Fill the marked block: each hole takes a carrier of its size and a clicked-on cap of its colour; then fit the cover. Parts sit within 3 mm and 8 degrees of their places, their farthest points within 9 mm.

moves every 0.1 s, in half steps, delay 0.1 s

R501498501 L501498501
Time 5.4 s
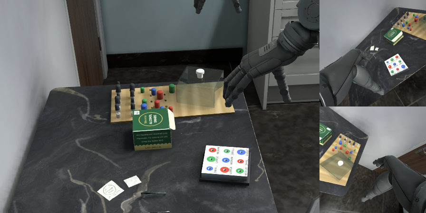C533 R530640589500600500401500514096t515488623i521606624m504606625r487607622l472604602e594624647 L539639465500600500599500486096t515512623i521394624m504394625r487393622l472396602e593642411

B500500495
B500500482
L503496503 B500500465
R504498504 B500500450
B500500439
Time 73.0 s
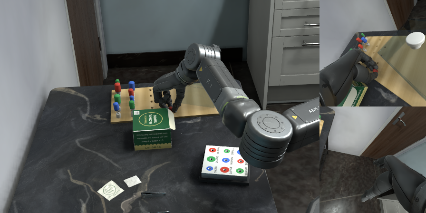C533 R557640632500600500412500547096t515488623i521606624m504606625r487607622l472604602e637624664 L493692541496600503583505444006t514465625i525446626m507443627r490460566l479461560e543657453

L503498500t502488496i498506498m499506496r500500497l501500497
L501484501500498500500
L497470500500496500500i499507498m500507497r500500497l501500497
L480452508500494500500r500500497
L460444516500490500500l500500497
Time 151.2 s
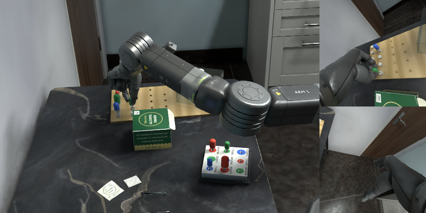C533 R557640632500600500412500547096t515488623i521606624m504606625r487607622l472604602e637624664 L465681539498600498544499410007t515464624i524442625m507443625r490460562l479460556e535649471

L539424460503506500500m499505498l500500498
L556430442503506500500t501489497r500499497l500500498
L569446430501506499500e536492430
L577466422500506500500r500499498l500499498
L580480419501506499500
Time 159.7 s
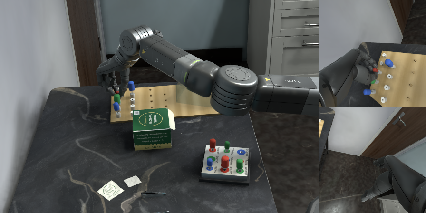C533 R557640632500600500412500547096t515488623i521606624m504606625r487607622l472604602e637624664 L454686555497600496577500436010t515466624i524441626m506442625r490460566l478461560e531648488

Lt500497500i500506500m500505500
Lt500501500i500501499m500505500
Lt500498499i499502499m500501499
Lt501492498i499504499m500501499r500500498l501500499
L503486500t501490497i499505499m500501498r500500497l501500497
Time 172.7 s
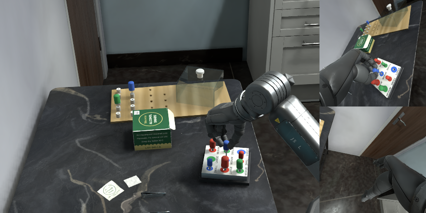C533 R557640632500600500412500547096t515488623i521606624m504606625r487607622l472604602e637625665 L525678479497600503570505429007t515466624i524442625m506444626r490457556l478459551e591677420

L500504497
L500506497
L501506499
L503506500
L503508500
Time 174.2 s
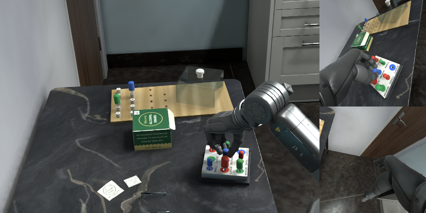C533 R557640632500600500412500547096t515488623i521606624m504606625r487607622l472604602e637625665 L525684479497600503570505429010t515467624i524442625m506443626r490457556l478459551e594678420

Lt500503500i500497500m500497500
Lt500504500i500496500m500493500r500502503l500501501
Lt500502500r500503504l500502505
Lr500502507
L503494500i500499500l500501503
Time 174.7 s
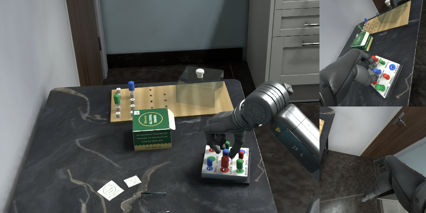C533 R557640632500600500412500547096t515488623i521606624m504606625r487607622l472604602e637625665 L525684479497600503570505429020t515471624i524437625m506436626r490459559l478460554e594679420

L503484500i500499500m500500499r500500504l501500502
L500472503t500502500i500498500m500498499l501500502
L488458517i500498500r500500502
L472452532r500500502l500500502
L449462554l500500502
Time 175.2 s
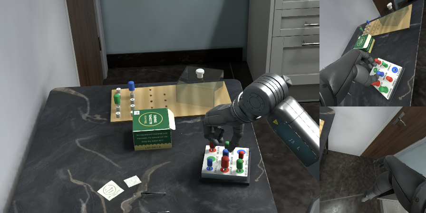C533 R557640632500600500412500547096t515488623i521606624m504606625r487607622l472604602e637625665 L523678480497600503570505429024t515473624i524434625m507434625r490460565l479461558e591676420

L430478569
L421490580
L421496580
L421498580
L423498578
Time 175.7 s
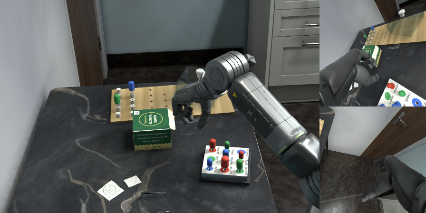C533 R557640632500600500412500547096t515488623i521606624m504606625r487607622l472604602e637625665 L505674498497600503570504428024t515473624i524434625m507433625r490460566l479461560e572664427

L421498577e425460557
Re500500500 L418498580e429456561
L420498578
L421498577
L421498580
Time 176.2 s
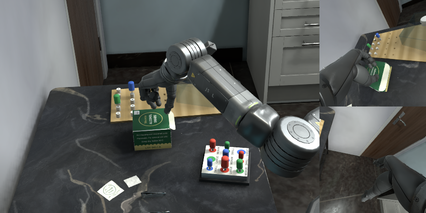C533 R557640632500600500412500547096t515488623i521606624m504606625r487607622l472604602e637625665 L485675517498600503570504428024t515473624i524434625m507433625r490460566l479461560e553654441

L421500580
L421502580e442476596
L421504577e447484599
L424506574e454486603
L429514567
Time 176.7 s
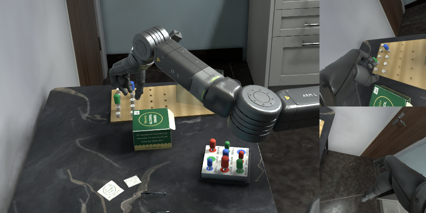C533 R558640632500600500412500547096t515488623i521606624m504606625r487607622l472604602e637624664 L465676537497600503570504428024t515473624i524434625m507433625r490460566l479461560e539648463

L445510555
L465512536
L483508516
hold
hold
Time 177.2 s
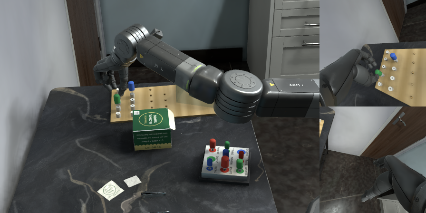C533 R557640632500600500412500547096t515488623i521606624m504606625r487607622l472604602e637624665 L454679547497600503570504429024t515473624i524434625m507433625r490460566l479461560e532648481

hold
hold
L501504499493500498500
L501510499487500498500
L503516500487502498500
L504518499t500497500i500503500m500502500
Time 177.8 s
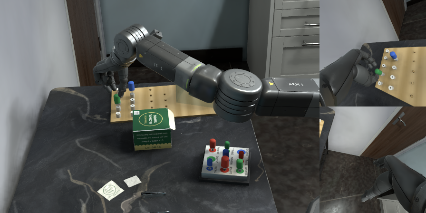C533 R557640632500600500412500547096t515488623i521606624m504606625r487607622l472604602e637624665 L454680547498600499570501428024t515473624i524434625m507433625r490460566l479461560e532648483

L504514499t500495500i500505500m500504500
L503508500t500495500m500504500
Lt500496500i500505500m500504500
Lt500496500i500505500m500504500
Lt500496500i500505500m500504500
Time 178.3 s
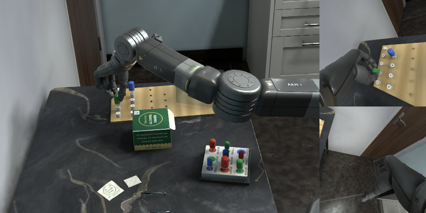C533 R557640632500600500412500547096t515488623i521606624m504606625r487607622l472604602e637624665 L454684547498600497569499428015t515468624i524439625m507438625r490460566l479461560e532649483

Lt500501500i499500500m500505500
Lt500497499i499502499m500501500
L503496500t501492498i499504499m500501499r500500499l500500499
L503486500t501488497i500505499m500501499r500500497l501500497
L504472499t501490497m499503498
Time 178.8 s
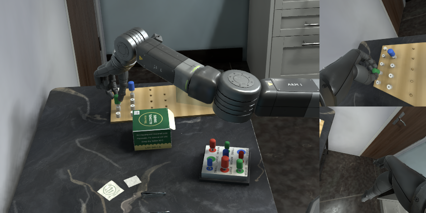C533 R557640632500600500412500547096t515488623i521606624m504606625r487607622l472604602e637624665 L454684547498600497569499428012t515468625i524441626m507440625r490460566l479461559e532649483

L506454495501500501500i499506498m499504498r500500497
L512444489m500505498r500500497l500500498
L529434473l500500498e514472474
L548430452503500500500m500504499r500500497l500500498e520474443
Re496502498 L566440430r500500497l501499498e531484413
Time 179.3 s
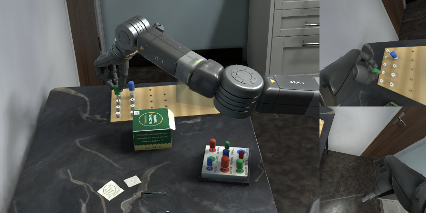C533 R557640632500600500412500547096t515488623i521606624m504606625r487607622l472604602e637624664 L457673545497600497569500428010t515466624i524442626m507440625r490460561l479461555e533645481

L576458420t501490497l500499498e540498402
L583474416t501489497i499506498m500505498r500499497l500499498
L586492414501500499500t501488497i499507498l500499498
L583500413501500499500
L585498412503500500500i498507498r499499499l500499499
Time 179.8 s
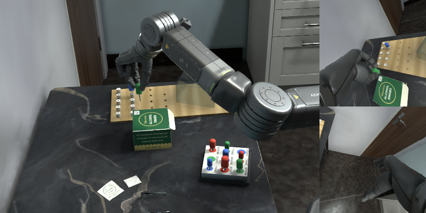C533 R558640632500600500412500547096t515488623i521606624m504606625r487607622l472604602e637624664 L474664525497600499570501428010t514466624i524442626m506440625r490459557l479459552e543645456

L585496412t502488496
L585496412501500499500
L585498412501500499500r500499499
L586500414
L585506415501500499500
